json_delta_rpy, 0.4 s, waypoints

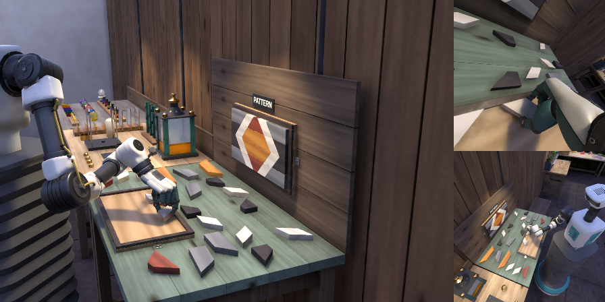R 242 -427 40, 1 -2 -100, 2 -100 2, 23, tips 15 19 124, 15 70 125, 6 45 62, -11 43 56, -22 42 51. Base. Camera -958 -1132 622, 89 36 -27, 38 -93 -1

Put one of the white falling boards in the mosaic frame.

{"arm": {"position": {"x": 1.6, "y": -1.3, "z": -2.9}, "rotation": {"roll": 0.0, "pitch": -0.1, "yaw": 0.0}, "grip": 0.08, "thumb": {"thumb_x": 2.3, "thumb_y": 21.9, "thumb_z": -5.0}, "index": {"index_x": 3.0, "index_y": -21.7, "index_z": -6.1}, "middle": {"middle_x": 0.0, "middle_y": 0.1, "middle_z": 0.0}, "ring": {"ring_x": -0.1, "ring_y": -0.1, "ring_z": -0.3}, "little": {"little_x": 0.5, "little_y": 0.0, "little_z": -0.2}}}
